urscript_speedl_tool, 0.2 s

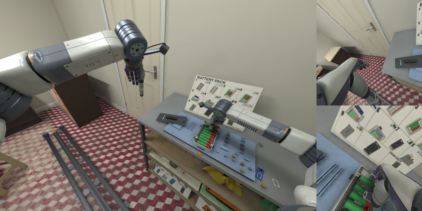R 350 522 484, -9 99 -12, 59 14 79, 5, tips 18 33 106, 18 61 108, 7 45 62, -10 43 56, -22 42 51. L -83 219 446, 0 100 0, 23 0 -97, 96, tips 15 12 123, 21 -106 124, 4 -106 125, -13 -107 122, -28 -104 102. Base. Camera 560, 0 58 81, 100 0 0

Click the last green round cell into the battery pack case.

speedl(in_tool([-0.006, 0.003, 0.027, 0.00, 0.00, -0.02]), a=5) # right
rq_move(255) # right
set_thumb([0.000, 0.000, 0.000]) # right
set_index([0.000, 0.000, 0.000]) # right
set_middle([0.000, 0.000, 0.000]) # right
set_ring([0.000, 0.000, 0.000]) # right
set_little([0.000, 0.000, 0.000]) # right
speedl(in_tool([0.000, 0.000, 0.000, 0.00, 0.00, 0.00]), a=5) # left
rq_move(0) # left
set_thumb([0.000, 0.000, 0.000]) # left
set_index([0.000, 0.000, 0.000]) # left
set_middle([0.000, 0.000, 0.000]) # left
set_ring([0.000, 0.000, 0.000]) # left
set_little([0.000, 0.000, 0.000]) # left
set_base([0.000, 0.000, 0.00])
